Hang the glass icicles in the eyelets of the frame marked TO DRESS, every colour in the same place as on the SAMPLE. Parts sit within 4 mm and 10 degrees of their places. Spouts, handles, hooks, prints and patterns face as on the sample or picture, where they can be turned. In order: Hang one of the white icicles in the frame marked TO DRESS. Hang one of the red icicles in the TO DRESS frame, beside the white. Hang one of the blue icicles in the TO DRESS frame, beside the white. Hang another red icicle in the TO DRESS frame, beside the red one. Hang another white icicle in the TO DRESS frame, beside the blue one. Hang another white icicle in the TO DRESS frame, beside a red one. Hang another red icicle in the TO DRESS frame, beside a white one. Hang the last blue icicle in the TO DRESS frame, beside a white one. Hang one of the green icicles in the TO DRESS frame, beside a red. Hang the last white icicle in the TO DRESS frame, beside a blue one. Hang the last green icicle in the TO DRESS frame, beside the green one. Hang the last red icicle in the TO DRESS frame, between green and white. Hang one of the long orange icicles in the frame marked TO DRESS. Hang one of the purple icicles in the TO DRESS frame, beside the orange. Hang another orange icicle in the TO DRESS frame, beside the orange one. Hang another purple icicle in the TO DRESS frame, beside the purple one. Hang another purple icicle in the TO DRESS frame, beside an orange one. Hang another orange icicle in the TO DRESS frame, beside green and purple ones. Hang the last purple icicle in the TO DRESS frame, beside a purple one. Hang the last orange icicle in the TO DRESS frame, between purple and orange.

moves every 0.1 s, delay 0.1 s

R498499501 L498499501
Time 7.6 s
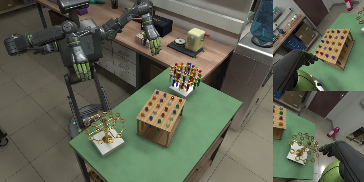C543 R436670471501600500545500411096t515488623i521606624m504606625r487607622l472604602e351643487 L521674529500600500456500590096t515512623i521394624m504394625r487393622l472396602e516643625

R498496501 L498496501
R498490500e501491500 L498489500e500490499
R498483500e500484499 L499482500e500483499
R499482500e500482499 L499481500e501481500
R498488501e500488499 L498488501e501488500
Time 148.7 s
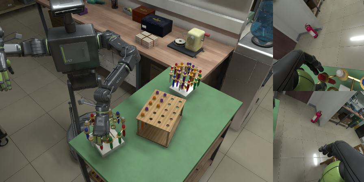C543 R353664446500600500525500403096t515488623i521606624m504606625r487607622l472604602e287656495 L457724404500600500507500600024t515473625i524434626m506434625r490459563l478460557e495663496

Lr500500502l501500501
hold
L501497502m500499500r500501501l501501501
L501491502m500499500
L501484502
L505478505500499500500
L510475509500498500500l500500501
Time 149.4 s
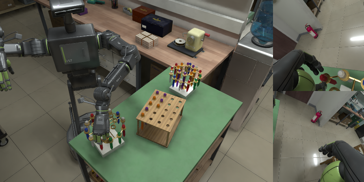C543 R353664446500600500525500403096t515488623i521606624m504606625r487607622l472604602e287656495 L457721404500600500507500600023t515472624i524434626m506434625r490460566l479461559e495661496

L519482516500497501500
L528491524500495501500e524490519
L537497530500494500500e529490525
L541499533500493500500e531493529
L543500535501493500500e531497532
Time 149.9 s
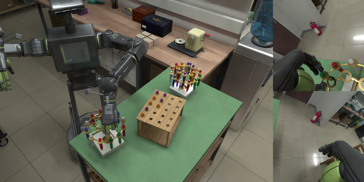C543 R353664446501600500525500403096t515488623i521606624m504606625r487607622l472604602e287656495 L469714413500600499500501600023t515472624i524434626m506434625r490460566l478461560e506655506

L543499535501493500500e530500534
L542499535500493500500e527501534
L542500534500493500500e525502536
L542502534501493500500e523505536
L541504534501493500500e520508535
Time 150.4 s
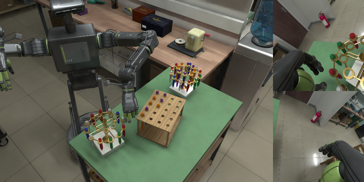C543 R353664446500600500525500403096t515488623i521606624m504606625r487607622l472604602e287656495 L492714431500600499487501599023t515472624i524434626m506434625r490460566l478461560e522655525

L537509531501493500500e517510533
L531511526500494500500e513510527
L521508518500496500500
L513506511
L506503505
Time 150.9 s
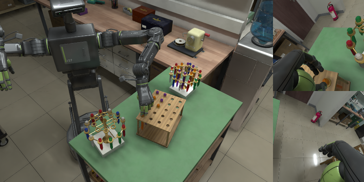C543 R353663446500600500525500403096t515488623i521606624m504606625r487607622l472604602e287656495 L510718445500600500475500597023t515472624i524434626m506434625r490460566l478461560e531660541

L501500502
hold
hold
hold
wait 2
L499498500
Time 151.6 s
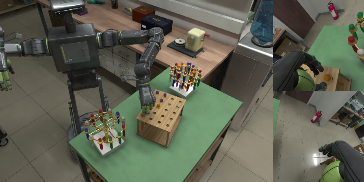C543 R353663446500600500525500403096t515488623i521606624m504606625r487607622l472604602e287656495 L512719446500600500475500597023t515472624i524434626m506434625r490460566l478461560e531660543

hold
hold
hold
L498503501
L497507500
L497511500
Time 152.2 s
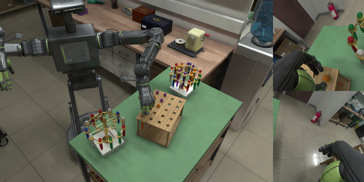C543 R353663446500600500525500403096t515488623i521606624m504606625r487607622l472604602e287656495 L511720446500600500475500597023t515472624i524434626m506434625r490460566l478461560e531660542

L498512500t500495500i500506500m500505500
L499511500
L500506501t500495500i500506500m500505500
L500502501t500495500i500506500m500506500
Li500506500m500505500
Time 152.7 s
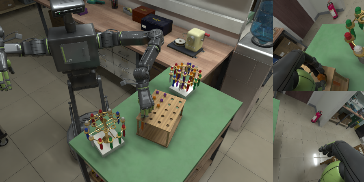C543 R353664446500600500525500403096t515488623i521606624m504606625r487607622l472604602e287656495 L511725446500600500475500597013t515468624i524440626m506439626r490460566l478461560e531662541

Lt500501500i500501500m500506500
Lt500495499i499503499m500501499l500500499
L500500502t501492497i499503498m500501498r500500497l500500497
Lt500492498l501500497
L500498501i500504499m500503499r500500497
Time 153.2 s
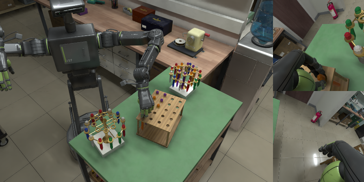C543 R353664446500600500525500403096t515488623i521606624m504606625r487607622l472604602e287656495 L511726446500600500475500597010t515467624i524442626m507441625r490460565l478461558e531662541

L500491501r500499498l501499498
L499481501r500499498
L499465501i499504499r500499498l500500498
L499451501l500500499e496481503
L500443501t501492498m499504498r500499498l500500499
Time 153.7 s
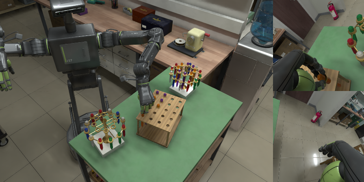C543 R353664446500600500525500403096t515488623i521606624m504606625r487607622l472604602e287656495 L511715446500600500475500597010t515467625i524443626m507441626r490459561l479460555e531660542

L499441501
L495444501l500500499
L491448501500499500500
L484458500e489479492
L476469499500499500500
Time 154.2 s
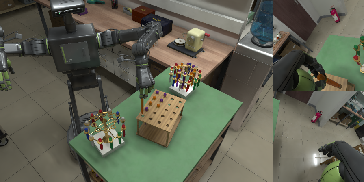C543 R353663446500600500525500403096t515488623i521606624m504606625r487607622l472604602e287656495 L508687446500600500474500597010t515467625i524442626m506442625r490459560l478460554e528650542

L466482497500498500500
L457491496500498500500
L450497496500498500500e483484479
L446499495500497500500e479481477
L445499495500497500500e475481475
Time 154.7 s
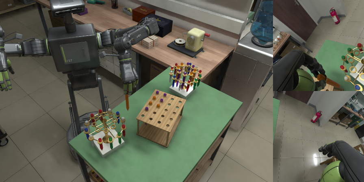C543 R353663446500600500525500403096t515488623i521606624m504606625r487607622l472604602e287656494 L486680443500600500471500596010t515467625i524442626m506442625r490458560l478460554e521641534

L448499496500498500500e474484475
L454499497500498500500t502492498i499505498r500500499e475487478
L462498497500498501500e477490481
L472499498
L481500500500499500500
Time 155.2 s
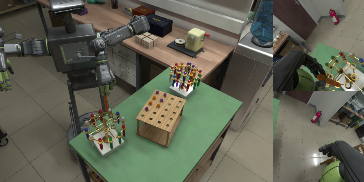C543 R352664446500600500525500403096t515488623i521606624m504606625r487607622l472604602e287656495 L461680441500600500467500594010t516467625i524443626m506442625r490459559l478460554e507633523

L490502501500499500500
L496503501
L499503501
hold
hold
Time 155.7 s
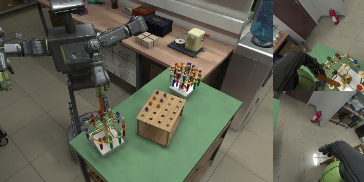C543 R353664446500600500525500403096t515488623i521606624m504606625r487607622l472604602e287656494 L457682440500600500466500594010t516467625i524443626m506442625r490459559l478460554e504632519

L501499502
hold
hold
hold
hold
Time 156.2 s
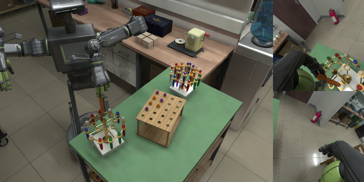C543 R353664446500600500525500403096t515488623i521606624m504606625r487607622l472604602e287656495 L457682441500600500466500594010t516467625i524443626m506442625r490459559l478460554e504632519

hold
L502499502
hold
hold
hold
L502501501
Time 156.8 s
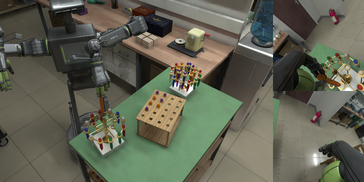C543 R353664446500600500525500403096t515488623i521606624m504606625r487607622l472604602e287656495 L457682441500600500466500594010t516467625i524443626m506442625r490459559l478460554e504632519

L502503501
L502504502
L501504502
L501506502t500492498m500503499
L501507502
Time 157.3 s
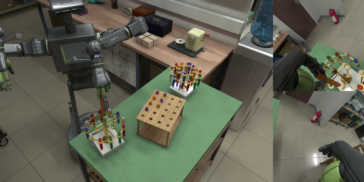C543 R353664446500600500525500403096t515488623i521606624m504606625r487607622l472604602e287656495 L457685441500600500466500594010t516467625i524443626m506442625r490459559l478460554e505633519

hold
L501500501
hold
hold
L500506501
L500515501
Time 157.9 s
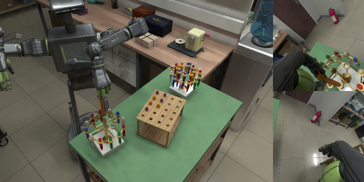C543 R353664446500600500525500403096t515488623i521606624m504606625r487607622l472604602e287656495 L458686441500600500466500594010t515467625i524443626m506441626r490459559l478460554e505634519

L501527502e501507495
L501537502e502510493
L500541502
L500541502
L501536502
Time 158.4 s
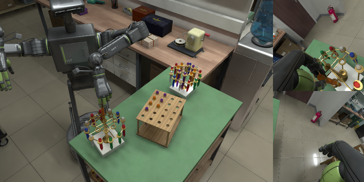C543 R353663446500600500525500403096t515488623i521606624m504606625r487607622l472604602e287656495 L457702441500600500466500594010t515467625i524443626m506441626r490459559l478460554e506639515

L501529502
L500520501e498507493
L500512501t501494498i499503499m500502499
L501504502t500498500i500501500m500501500
L501501502t500501500i500499500m500499500
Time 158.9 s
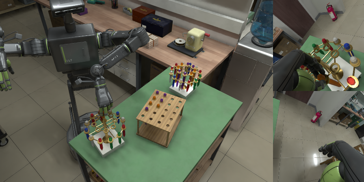C543 R353663446500600500525500403096t515488623i521606624m504606625r487607622l472604602e287656495 L457717441499600500466500594010t515467625i524443626m506441626r490459559l478460554e506644512

Lt500503500i500497500m500497500
Lt500505500i500495500m500494500
Lt500506500i500491500m500493500r500500502l500500502
Lt500503500i499494500m500496500r500500503l501502503
Lr500500504
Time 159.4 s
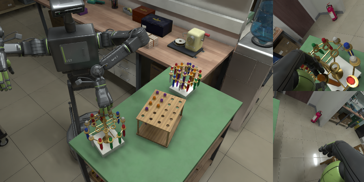C543 R353664446500600500525500403096t515488623i521606624m504606625r487607622l472604602e287656495 L457717441499600500466500594020t515472625i525437626m506436626r490459559l478460554e507645512

Lt500499500l501501503
Ll500500502
Li500501500r500500502
Ll500500501
Ll500500501
L501498501i500499500r500501501
L501491501
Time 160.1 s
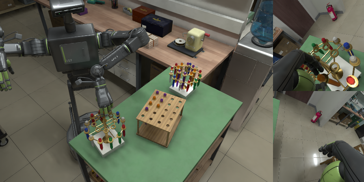C543 R353664446500600500525500403096t515488623i521606624m504606625r487607622l472604602e287656495 L457717441499600500466500594023t515472625i524435626m506434626r490459565l479461559e506645512

L502483502r500501501
L507479504
L514479506500499500500
L526487509
L538494511500498500500e522503525
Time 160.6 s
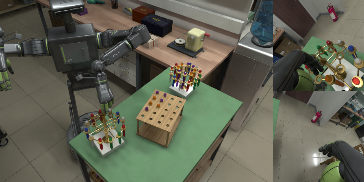C543 R352664446500600500525500403096t515488623i521606624m504606625r487607622l472604602e287656495 L460710442500600500466500594023t515472625i524434626m506434626r490460566l479461559e509642515

L548499514500498500500e526506531
L553499516500498500500e528510535
L555500517500498500500e527513537
L555500516500497500500e524515536
L554504516e521518535
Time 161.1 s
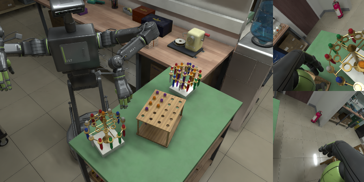C543 R353663446500600500525500403096t515488623i521606624m504606625r487607622l472604602e287656495 L485708448500600500462500593023t515472625i524434626m506434626r490460566l479461559e523646532

L552509515500498500500e519524532
L547517514500498500500e517529528
L541522512500498499500
L530519509500498499500
L518513506
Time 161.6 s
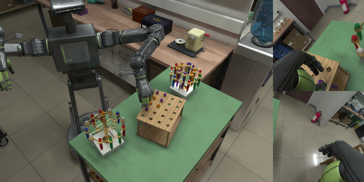C543 R353663446500600500525500403096t515488623i521606624m504606625r487607622l472604602e287656495 L512716455500600500459500591023t515472625i524434626m506434626r490460566l479461559e533659549

L507506503
hold
hold
hold
hold
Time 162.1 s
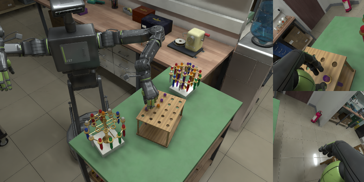C543 R353664446500600500525500403096t515488623i521606624m504606625r487607622l472604602e287656494 L517719457500600500458500591023t515472625i524434626m506434626r490460566l479461559e534662551

hold
L498499501
L498498500
hold
L499499501
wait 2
L500503501
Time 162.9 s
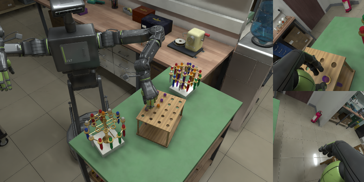C543 R353663446500600500525500403096t515488623i521606624m504606625r487607622l472604602e287656494 L516719456500600500458500591023t515472625i524434626m506434626r490460566l479461559e534661551

L500507500
L500511500
L500512500t500493500i500506500m500506500
L500510501
L500506501t500493500i500507500m500506500
